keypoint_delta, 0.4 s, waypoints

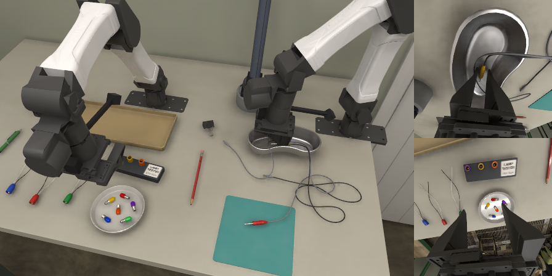R -239 589 473, 4 100 8, 97 -2 -23, 75. L 210 689 607, -7 100 1, -19 0 -98, 21. Camera 705, -1 74 67, 100 1 0

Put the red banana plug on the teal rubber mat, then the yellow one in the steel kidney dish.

R500500500 L503462500494500467506500534
